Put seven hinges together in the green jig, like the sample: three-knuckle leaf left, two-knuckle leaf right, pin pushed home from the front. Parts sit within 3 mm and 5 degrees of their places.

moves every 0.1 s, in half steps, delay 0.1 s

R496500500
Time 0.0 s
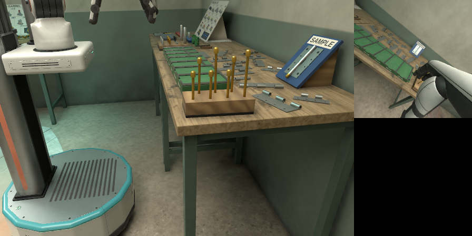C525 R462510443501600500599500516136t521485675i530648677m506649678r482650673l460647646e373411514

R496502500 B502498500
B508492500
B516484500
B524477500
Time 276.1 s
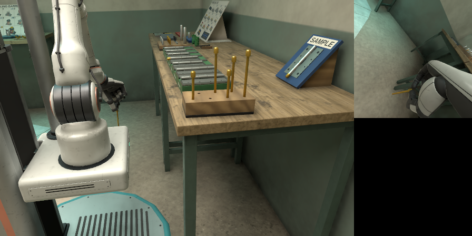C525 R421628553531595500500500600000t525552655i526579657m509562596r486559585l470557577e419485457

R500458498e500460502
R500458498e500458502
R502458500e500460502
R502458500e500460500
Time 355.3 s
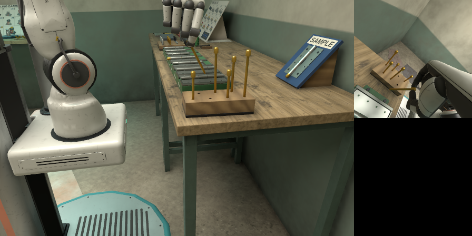C525 R506531435495600497514497401000t524552654i526579656m509564590r486560580l469559572e420452412

R451520587509502455500
R451522591508502461500
R451524595508500465500
R452526599508500469500
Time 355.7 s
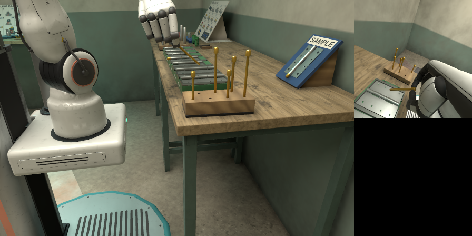C525 R498536455529596500511497401000t524552654i526579656m509564590r486560580l469559572e417454402

R452526599507500474500
R454526599507500476500
R453526597507498480500
R453526597507498482500
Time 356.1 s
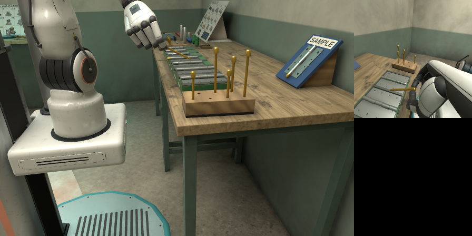C525 R489541477550587502510497401000t524552654i526579656m509564590r486560580l469559572e426452412

R454526599505498482500
R454526599505498482500
R456526601505498482500
R456526599505498482500
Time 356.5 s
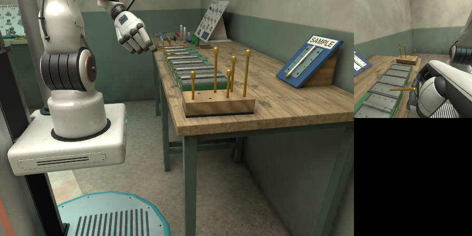C525 R479546499563578504509498400000t524552654i526579656m509564590r486560580l469559572e428454434

R456526599505498484500
R456526599505498484500
R458528599505498482500
R456530601505498482500
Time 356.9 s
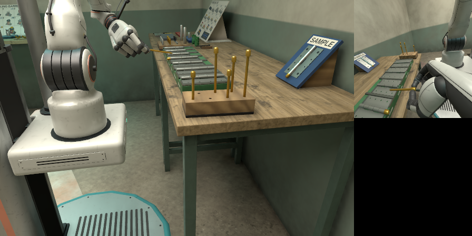C525 R470551520573568505508499400000t524552654i526579656m509564590r486560580l469559572e425461456

R456528601503498484500
R458526599503498484500
R465528594503498486500
R475528582503496490500
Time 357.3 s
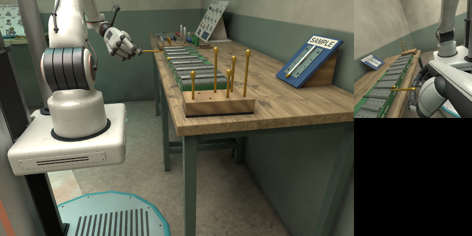C525 R461556542581558506507500400000t524552654i526579656m509564590r486560580l469559572e418476477

R493526558502496494500
R514524533502496496500
R521518515
hold
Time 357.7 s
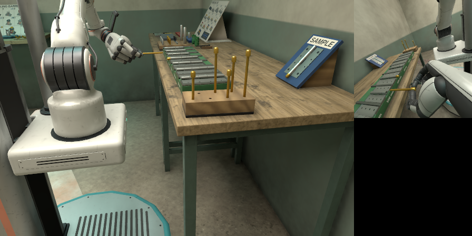C525 R460561553584554507508500400000t524552654i526579656m509564590r486560580l469559572e416489488

hold
hold
hold
hold
hold
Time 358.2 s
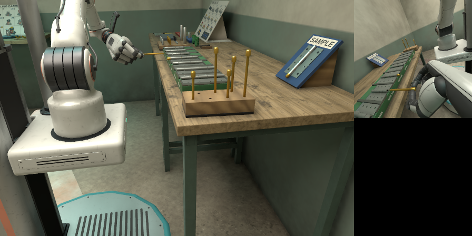C525 R461562553584554508509500400000t524552654i526579656m509564590r486560580l469559572e416489488

R504500498
hold
hold
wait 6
R506500502500502498500
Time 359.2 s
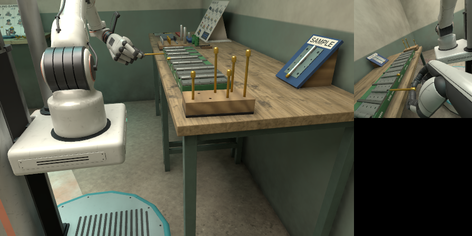C525 R461562553583555508509500400000t524552654i526579656m509564590r486560580l469559572e416489488

R510500503
R514502505
R514502503502500498500
R514506499
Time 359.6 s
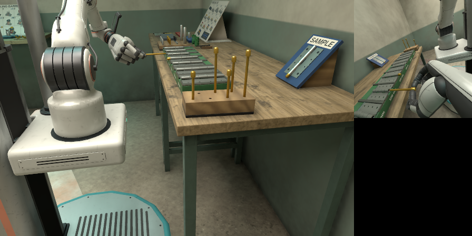C525 R463563555584554507508500400000t524552654i526579656m509564590r486560580l469559572e417491489

R512506495
R512506493
R512504495500500500500
R510502497
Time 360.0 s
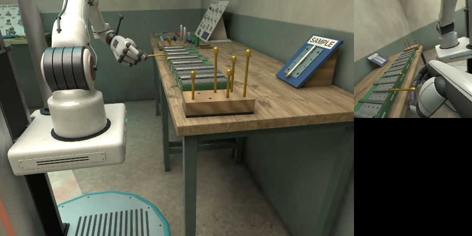C525 R466564554585553507508501400000t524552654i526579656m509564590r486560580l469559572e418491490

R508498500
hold
hold
hold
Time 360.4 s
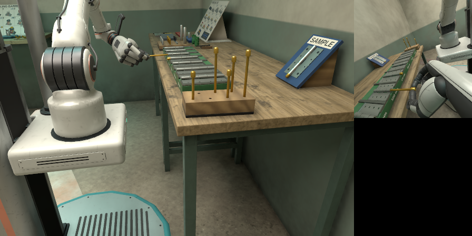C525 R467564554585553507508501400000t524552654i526579656m509564590r486560580l469559572e419491490

hold
R508498500
R516496503
R524498503
R528498502
R534498502
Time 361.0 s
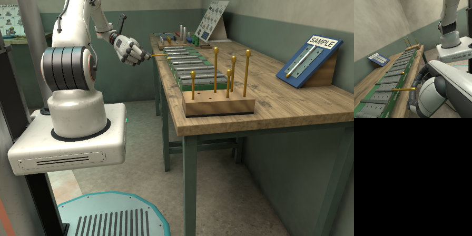C525 R470564555584553507508501400000t524552654i526579656m509564590r486560580l469559572e420491490

R536498504
R538500504
R538500504
R534498502
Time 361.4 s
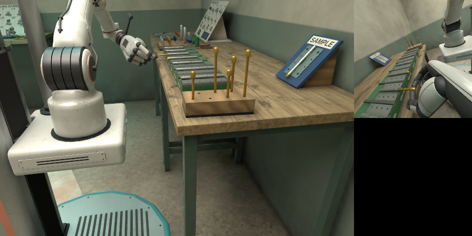C525 R478564556584553507508500400000t524552654i526579656m509564590r486560580l469559572e423492491

R530498502
R526498503
R522500501t502509497i502491495
Rt501503499i501497498
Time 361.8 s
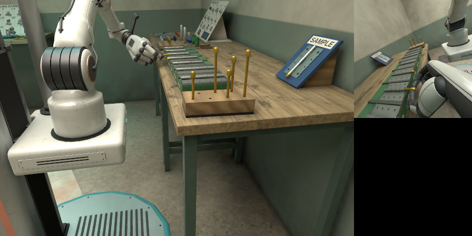C525 R484564557584553507508501400000t524552654i526579656m509564590r486560580l469559572e426492491

Rt500499500i500501500
Rt500499500
R502498498t500498500i500501500
Rt500498500i500502500
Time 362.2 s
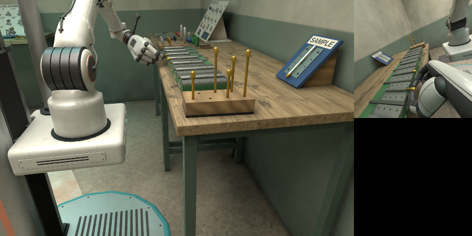C525 R486564557585553507508501400001t524550654i526581657m509564590r486560580l469559572e427492491

Rt500497500i499503500
hold
Rt500499500i499503500m500499504r500499502l501498503
Rt500501500i500502500m500499508r500499505l500498504
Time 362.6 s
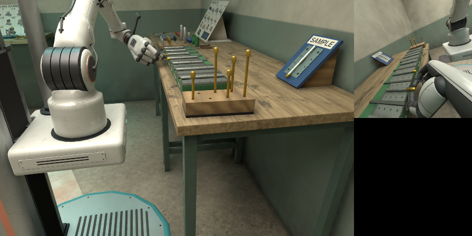C525 R486564557585553507508501400005t524547654i525584657m509564590r486560580l469559572e427492491

R498500498t501500500i500503500m500500508r500496507l501497508
R488500497t500496501i499505500m500499505r500498508l500499506
R476498497m500500503r500500506
R470498508t500497500m500500503r500501505l500500502
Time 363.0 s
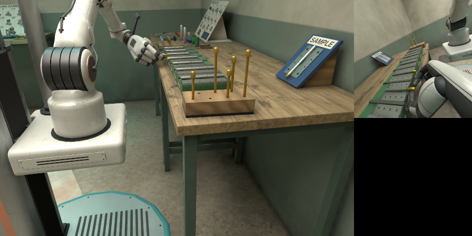C525 R485564557585553507508501400008t524546654i525588657m509563598r486557587l469556579e426492491

R471498518m500500503r500500503l501500502
R482502527m500500503r500500503l501500502
R494502532m499500503r500500502l501500502
R507500524m499500503l500500502
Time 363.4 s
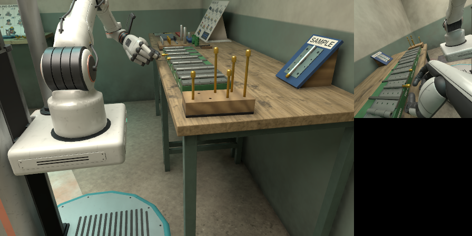C525 R479564561584553507508501400012t524543654i524591657m509562602r486557592l470556582e424496493

R517498509l500499502
R520496501m500500502
R518496501
R514496501500500500500
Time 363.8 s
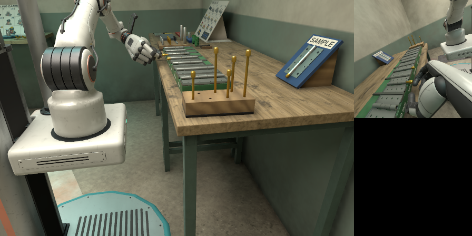C525 R482564564584553506507500400012t524543654i524591657m509562604r486557594l469555584e425500496

R512498499m500500501
R510498499
R508498500
R496498498
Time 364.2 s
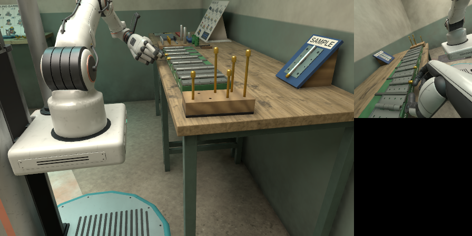C525 R485564565584553506507500400012t524543654i524591657m509562605r486557594l469555585e426500496

R486500495
R486502495
R494500496
hold
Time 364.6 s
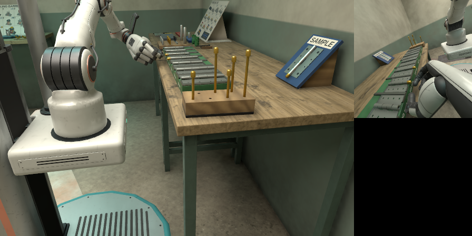C525 R483564564585553506507500400012t524543654i524591657m509562605r486557594l469555585e425500496

hold
hold
R496484498
R494470498
R498466498
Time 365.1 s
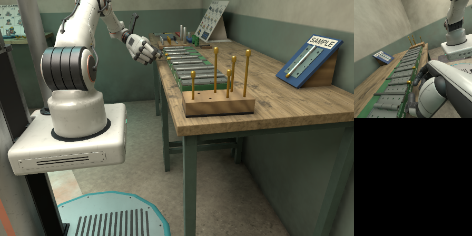C525 R482563564585553506507500400012t524543654i524591657m509562605r486557594l469555585e425500496

R506474498
hold
hold
hold
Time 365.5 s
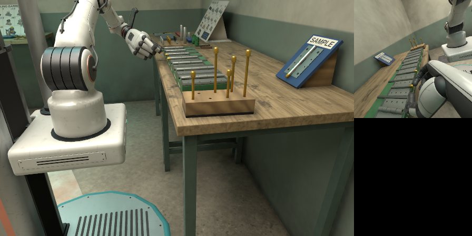C525 R483558564584553507508500400012t524543654i524591657m509562605r486557594l469555585e425498494

R500498498
B500499500
B500492500
B500479500
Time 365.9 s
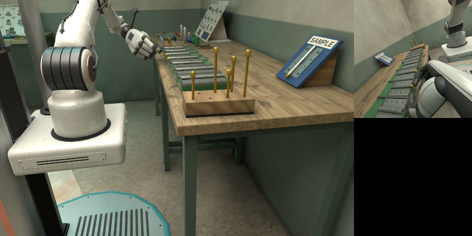C525 R483558564584553506507500400012t524543654i524591657m509562605r486557594l469555585e425498494

B499464500
B499452500
B499444500
B499441500
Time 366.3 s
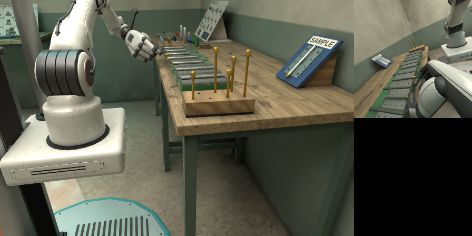C525 R484558551585553506507500400012t524543654i524591657m509562605r486557594l469555585e427498481

B499443499
B499449499
B499457500
B497469501
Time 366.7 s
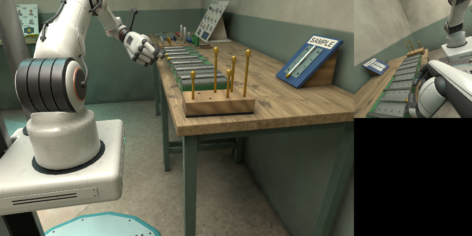C525 R488556524585553507507501400012t524543654i524591657m509562605r486557594l469555585e432498453

B498487501
hold
hold
hold
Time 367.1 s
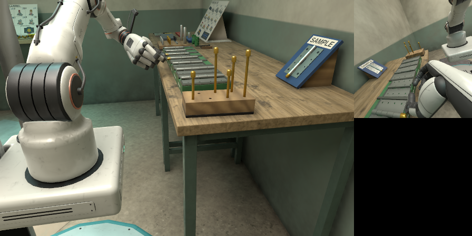C525 R489558519585553507507500400012t524543654i524591657m509562605r486557594l469555585e432498449

hold
hold
R513492481496498508500
R524482461493496516500
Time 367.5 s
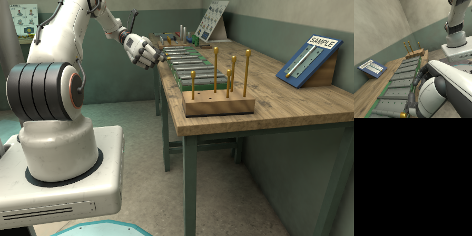C525 R489558519585553506507500400012t524543654i524591657m509562605r486557594l469555585e432498449

R537470440491492525500
R544466425488490533500
R551462413486492539500
R555460409482492541500
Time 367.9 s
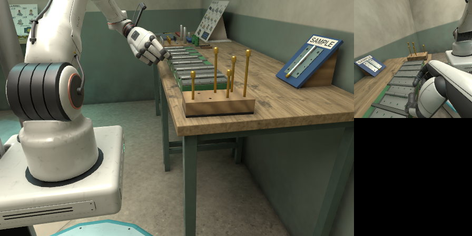C525 R496553505572569507515495401012t524543654i524591657m509562605r486557594l469555585e438477433

R557460409482490541500
R559460405482490541500
R559462406482490541500
R559464408480490541500
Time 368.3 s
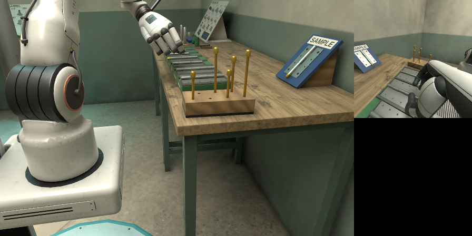C525 R507545485547588503526489404012t524543654i524591657m509562605r486557594l469555585e444464415

R559464410480492539500
R561464408482492539500
R561466410482490539500
R559468408480490539500
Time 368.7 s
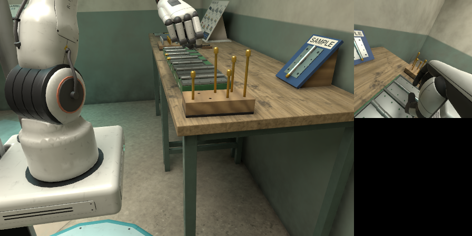C525 R516539467522597496536488408012t524543654i524591657m509562605r486557594l469555585e447460406

R559470410480490539500
R559472412482488539500
R561472408482488539500
R559474408480490539500
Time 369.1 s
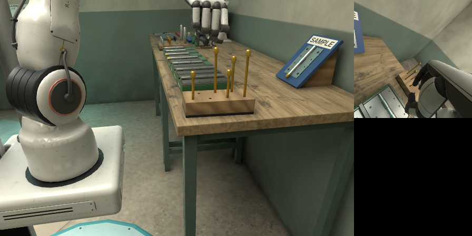C525 R527533447493599484548490413012t524543654i524591657m509562605r486557594l469555585e453459400

R557478411480490539500
R557482413482488539500
R553484417484488535500
R546492427484490531500
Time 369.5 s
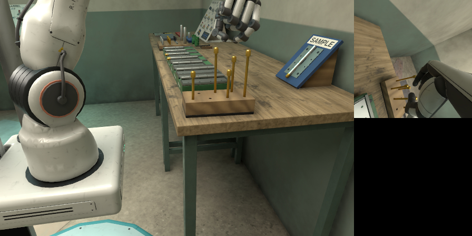C525 R537527427466589471558496419012t524543654i524591657m509562605r486557594l469555585e462461399

R533502444487492523500
R522510463491496515500
R511506481494498506500
R504502494
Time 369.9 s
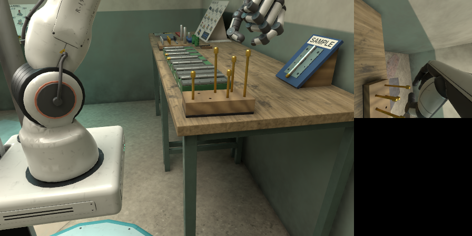C525 R544526413451579462563501422012t524543654i524591657m509562605r486557594l469555585e470464399

hold
hold
hold
hold
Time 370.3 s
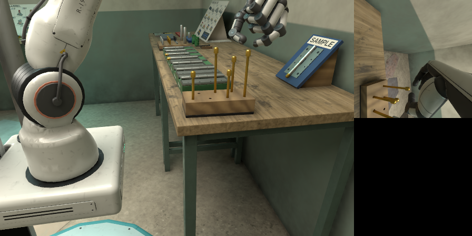C525 R544526412452578461563500422012t524543654i524591657m509562605r486557594l469555585e470464399

R500502502
R498502502
hold
hold
hold
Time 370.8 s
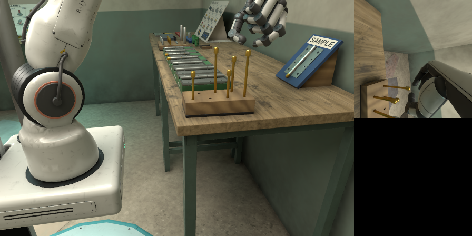C525 R544526413452579461563500422012t524543654i524591657m509562605r486557594l469555585e469464399

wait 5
R500510498
R500520494
R499524490500498498500
R498524492
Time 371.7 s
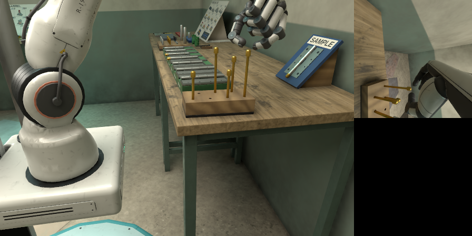C525 R544529412452578461563500422012t524543654i524591657m509562605r486557594l469555585e469464398

R498520494
R498514496
hold
hold
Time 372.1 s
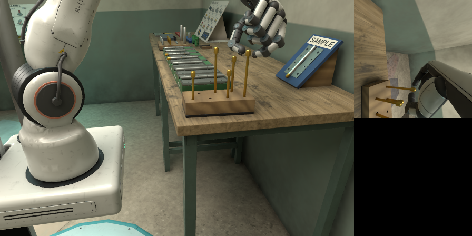C525 R544533410453579461564500423012t524543654i524591657m509562605r486557594l469555585e469463398

R500500502
Rt500504500i501495500
hold
Rt500504500i501494499
Ri500494499
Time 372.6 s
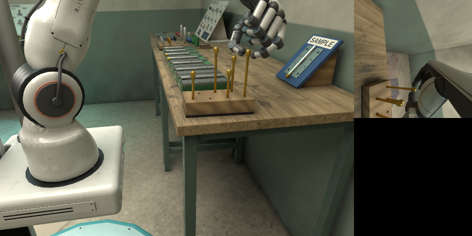C525 R544533410453579461564500423006t524547654i525587657m509562605r486557594l469555585e468463398

Rt500502500i500495500
Rt500502500i500495500
Rt500503500i501495500
Rt500504500i501495500
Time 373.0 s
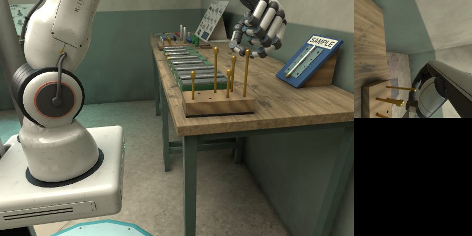C525 R544533410453579461564500423002t525549654i526582657m509562605r486557594l469555585e468463398

Rt500501499i500498498
Rt501506497i501494496m500500497r500500497l501501497
Rt501511494i502489493m500499495r500500496l501501496
Rt501512494i502488493r500500496
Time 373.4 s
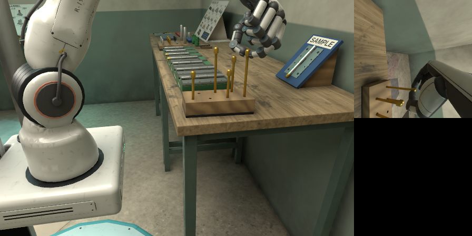C525 R544533410453579461564500423000t524550654i526580656m509562605r486557593l470556584e468463398

R500498500t501513495i502488494m500500495r500500496l501501496
R502492502m500500495r499500496
R502484502r499500496l501501497
R502478502m500500496r500501496l500501497
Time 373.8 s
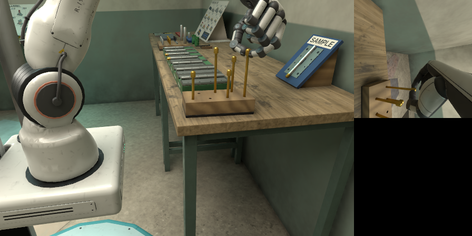C525 R544532410453579461564500423000t524551654i526579656m509561598r486557588l470557579e468463398

R500480502m500500496r500501496l500501497
R500490502
Rm500501496r500501496l500501497
hold
